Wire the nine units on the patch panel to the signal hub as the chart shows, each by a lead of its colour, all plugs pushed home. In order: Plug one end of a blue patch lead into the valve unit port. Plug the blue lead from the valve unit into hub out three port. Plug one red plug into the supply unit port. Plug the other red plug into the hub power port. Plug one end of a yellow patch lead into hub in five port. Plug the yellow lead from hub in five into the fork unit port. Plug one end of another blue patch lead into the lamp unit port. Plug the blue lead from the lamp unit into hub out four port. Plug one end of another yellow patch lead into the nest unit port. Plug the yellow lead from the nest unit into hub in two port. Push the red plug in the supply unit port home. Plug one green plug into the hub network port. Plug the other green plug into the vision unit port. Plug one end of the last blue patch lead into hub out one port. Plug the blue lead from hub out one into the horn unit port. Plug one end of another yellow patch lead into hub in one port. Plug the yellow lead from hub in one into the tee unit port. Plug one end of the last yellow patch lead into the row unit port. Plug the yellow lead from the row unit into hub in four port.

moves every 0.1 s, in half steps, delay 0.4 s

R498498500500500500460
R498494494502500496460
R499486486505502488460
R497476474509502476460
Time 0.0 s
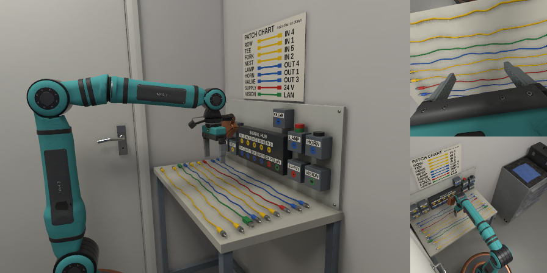C510 R506571520500600500455500589110

R496466464514502467470
R494460456518502459500
R496456450520504455500
R497454448520504453500
R497454448520504453500
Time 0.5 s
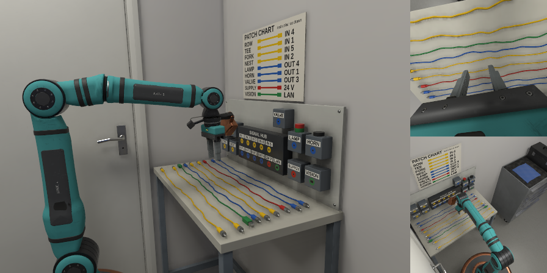C510 R506568517508600504456500590034

R497454448518504453500
R497454448518504453500
R497454446518504453500
R495454448520504453500
R495454448520504453500
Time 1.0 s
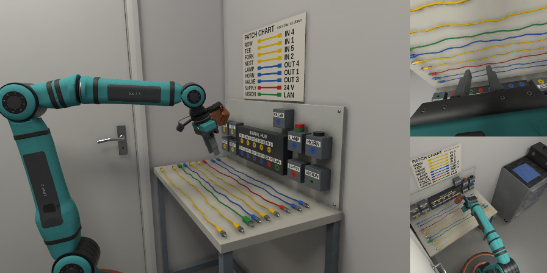C510 R506561508536592516458500591034

R495454448520504453500
R494458452518504457500
R496464458514504463500
R498472466511504473500
R497480476507502480500
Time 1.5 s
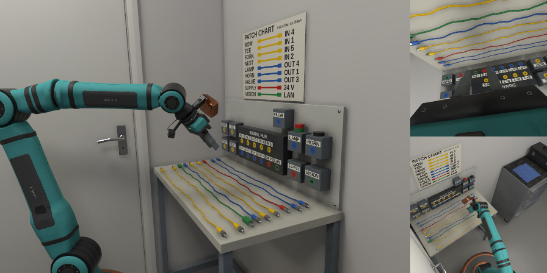C510 R505552498561574527460500592034

R497486484505502486500
R496492490
R496494494
hold
hold
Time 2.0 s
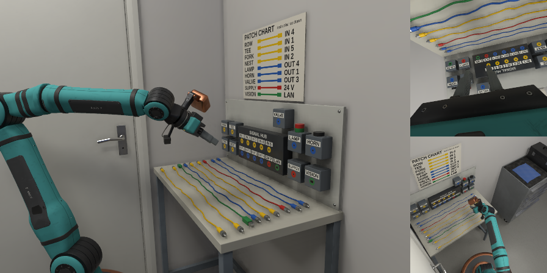C510 R505547492574560531462500592034

hold
hold
hold
R498496498
hold
R496496498
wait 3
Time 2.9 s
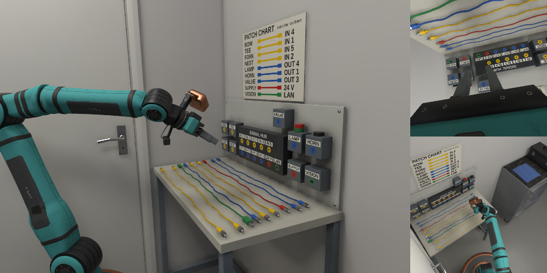C510 R505547491575558531462500592034

R500500498502502498500
R512506495502510498500
R527516487502520498500
R555534477502530500500
R580550468502540500500
R594560461502546500500
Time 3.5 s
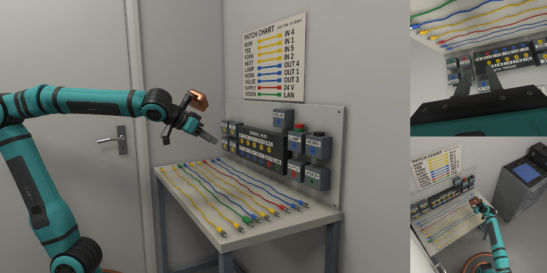C510 R505547491576558530463500593034

R594560463502548498496
R584552466502548498500
R571544471502546498500
R565542471502546498500
R565542473500546498500
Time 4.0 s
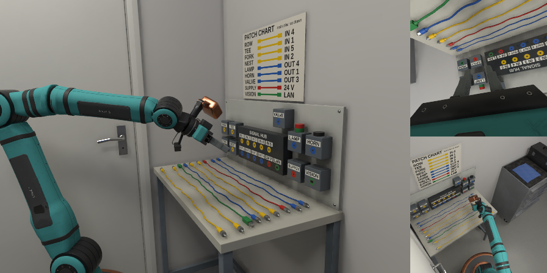C510 R519556486581558512486498599030

R569544471500546498500
R580548468502548496500
R588552464502550496500
R594558461502552496500
R598562459502554498500
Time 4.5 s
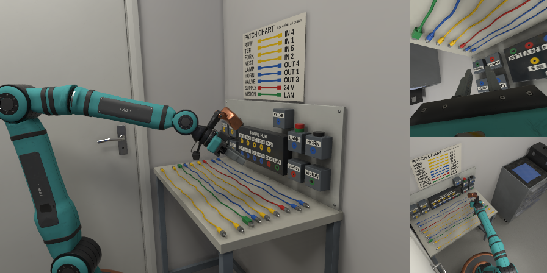C510 R532565481581558489516498599030

R602562459502556498500
R600562459500556498500
R590556462500550498500
R576550468500542498500
R555536477500532498500
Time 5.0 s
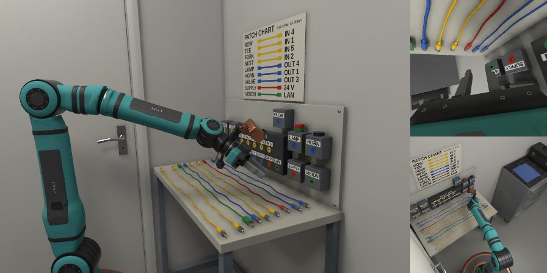C510 R550576474573558464547496588030

R539524484500522498500
R522514491500514498500
R512506495
R506502496500504500500
hold
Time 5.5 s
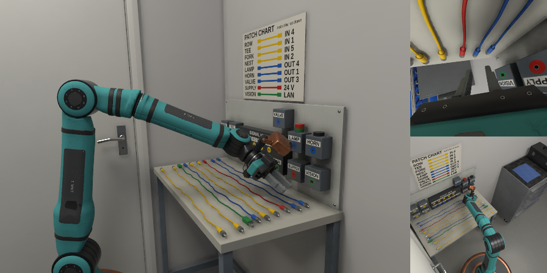C510 R564586468562558447568495573030

hold
hold
hold
hold
hold
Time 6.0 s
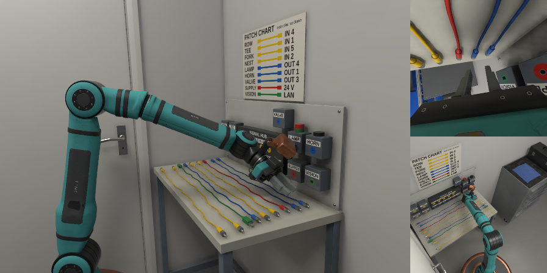C510 R566587467560558444571494570030

R496496504
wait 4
R506514492
R513530485498502500500
R517542481
R517544481
R511540489
R506534492
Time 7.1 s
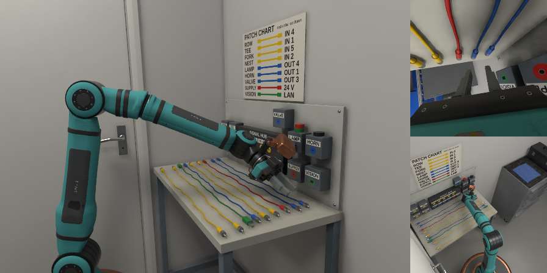C510 R566588467560558444571494570030

R502526498
R498518500
R498510500
hold
R498500500
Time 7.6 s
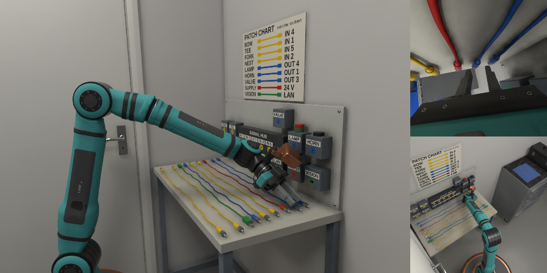C510 R569596464559557443572495570030

hold
R498498500500500500470
hold
hold
hold
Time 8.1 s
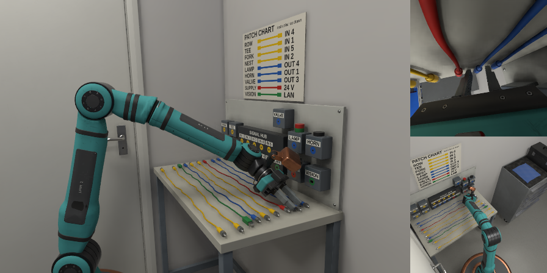C510 R569598464559557443572495570030

hold
hold
R487474511
R475448519500498500500
R455418520500490500500
R435398515500480500500
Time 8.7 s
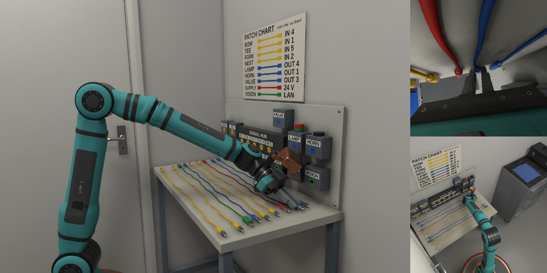C510 R569598464559557443571495570013

R420390502500466500500
R408386493498456502500
R404390491498450502500
R404394495498448502500
R407398511498446502500
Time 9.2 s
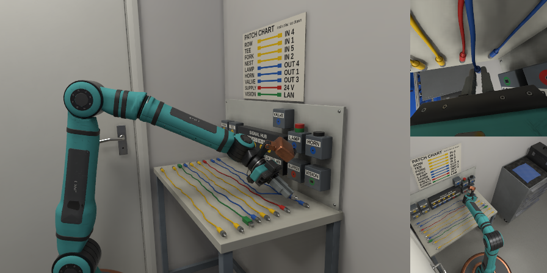C510 R562585466563558448566495575013

R412400532498446502500
R433402567498448500500
R457406596498450500500
R489410608498452502500
R511414607498450502500
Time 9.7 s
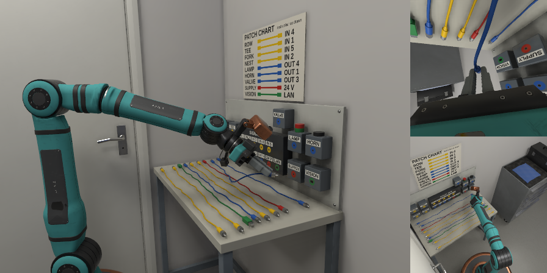C510 R545566466576558470538497592013

R527412599500446504500
R535408596500444502500
R545402596500444502500
R549398597500444502500
R550404591500448502500
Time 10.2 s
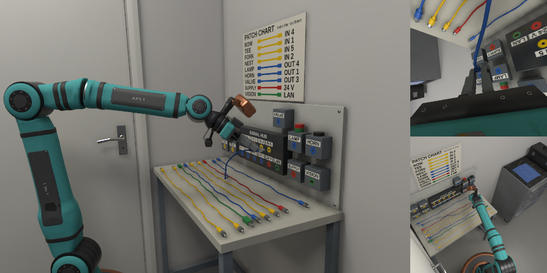C510 R541550484580559494508499600013

R544414580500454502500
R533434562500466500500
R524452543500476500500
R515468527500484500500
R507478516
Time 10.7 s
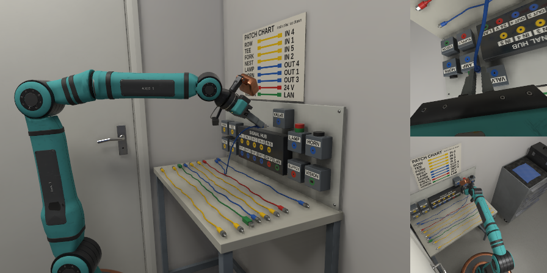C510 R549532501577561520475500597013

R504488508500494500500
hold
hold
hold
hold
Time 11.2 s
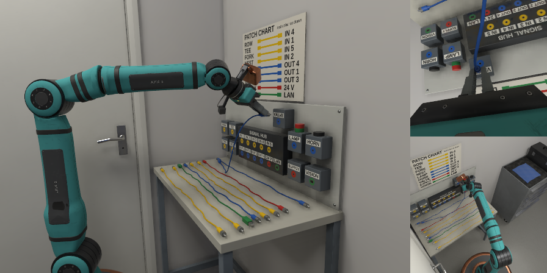C510 R553526507574561529464500593013

hold
hold
hold
hold
hold
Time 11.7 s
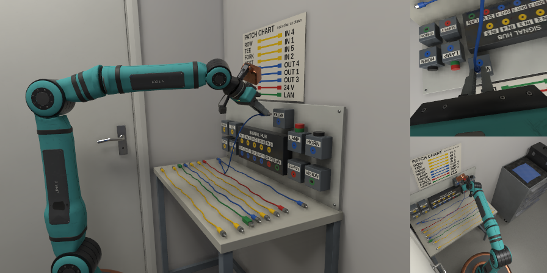C510 R553526507574561530463500593013

hold
hold
hold
hold
hold
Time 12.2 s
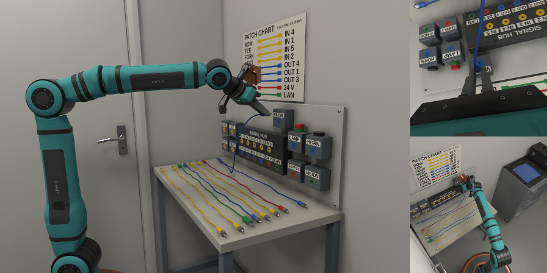C510 R553526507574561530463500593013

hold
hold
hold
hold
hold
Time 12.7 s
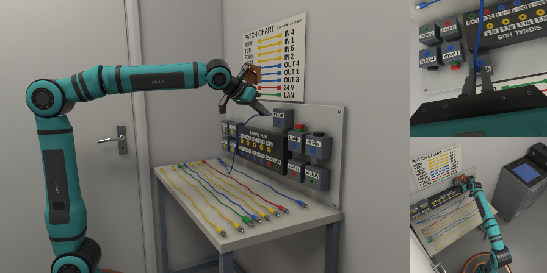C510 R553526507574561530463500593013

hold
hold
hold
hold
hold
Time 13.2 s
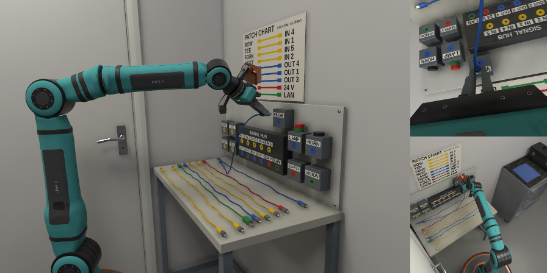C510 R553526507574561530463500593013

hold
hold
R498500502
R506512504502500492500
R514526509505500484500
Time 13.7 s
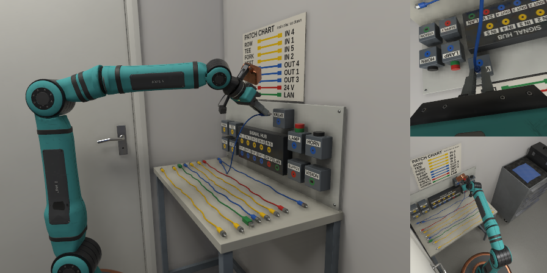C510 R553526507574561530463500593013

R520536509507500478500
R521536511509500478500
R523528511507500484500
R525520511
R525512511
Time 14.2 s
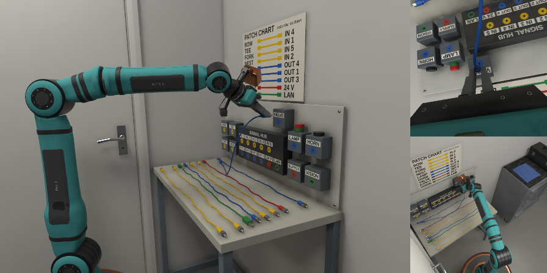C510 R555529508577556531463500593013

R524504509500500498500
R522498509
R520496509
R522496509
R525496511
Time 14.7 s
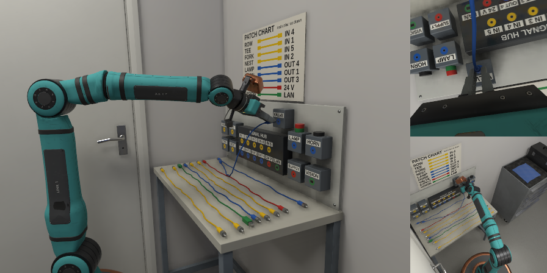C510 R560533510580550532463500593013

R525498511
hold
hold
hold
hold
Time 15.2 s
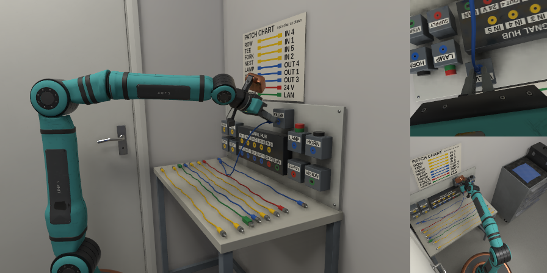C510 R561533510580551532463500593014

R510500506
R504500504
R498500502
R494500500
hold
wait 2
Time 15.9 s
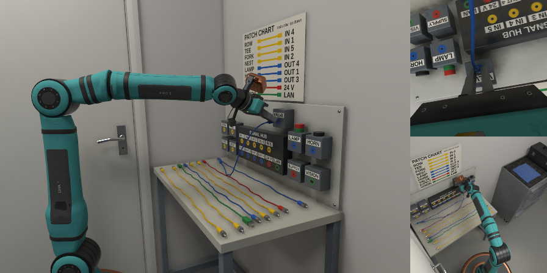C510 R562533510580551532463500593013

R494496500
hold
hold
hold
hold
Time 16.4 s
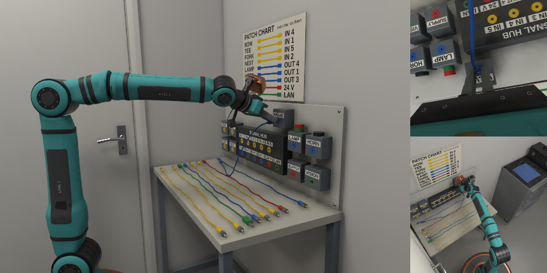C510 R562533510581550532463500593013

R490498498
R480496493
R465494488
R455488484
R449474481
R451462484
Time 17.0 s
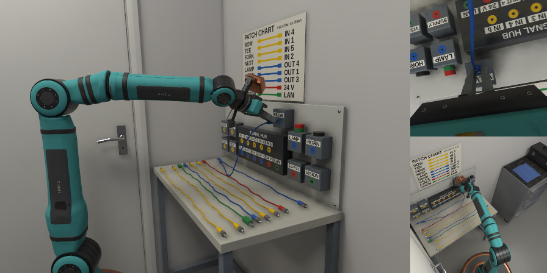C510 R561533510581550532463500593013

R461460486
R470462491
R480472493
R486480495
hold
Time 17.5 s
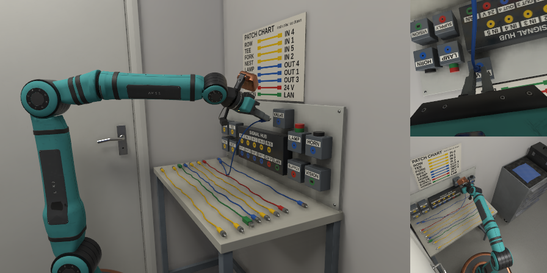C510 R553529507581549532463500593013

hold
hold
hold
R514512507498500508500
R531528514493500514500
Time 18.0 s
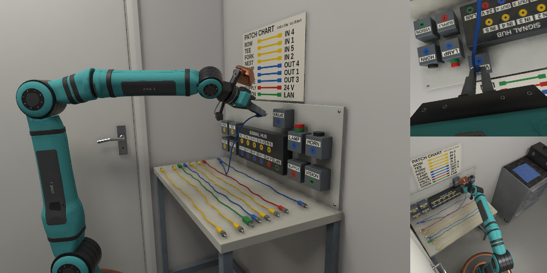C510 R550526506581550532463500593013

R545540518491500522500
R549544518491500522500
R543530516493500516500
R537520514
R531508514
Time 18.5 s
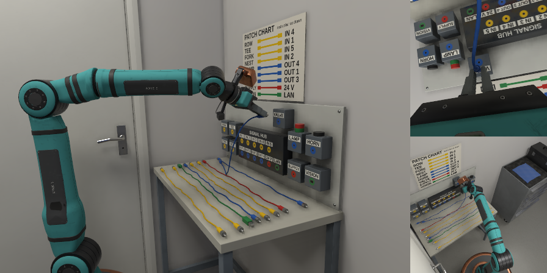C510 R554529507578555531463500593013

R525504511500500502500
R521500511
R520498509
R520498509
R520498509
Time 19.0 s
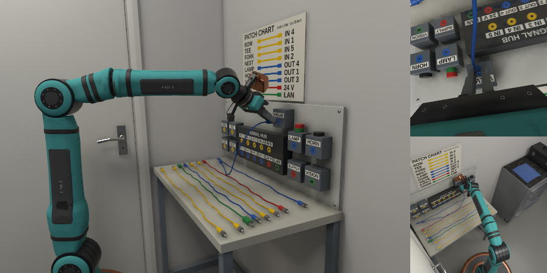C510 R561534510574561529463500593013

R518498509
hold
R510498504
hold
hold
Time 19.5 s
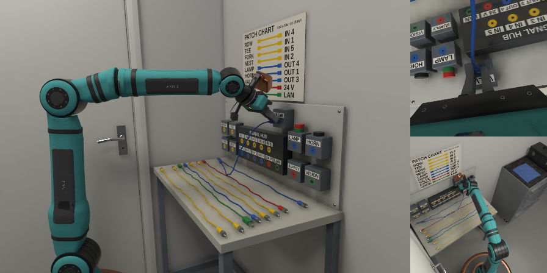C510 R564533511573562529463500593013

hold
hold
hold
R506498502
R502498502
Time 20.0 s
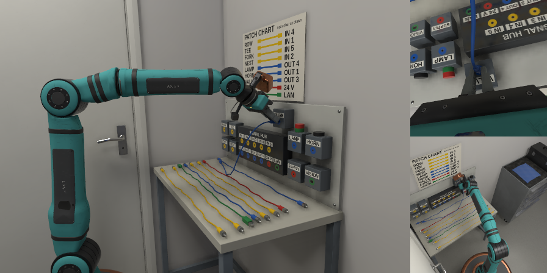C510 R564533511573562529463500593013

R498498500
R494498500
hold
R494498500
hold
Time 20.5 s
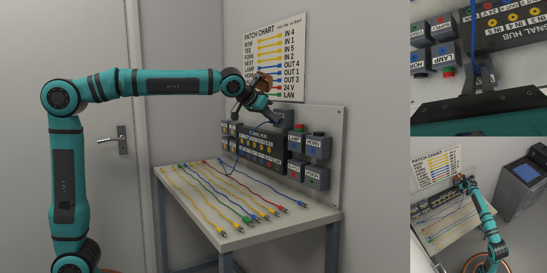C510 R564533511573562529463500593013

hold
hold
hold
hold
hold
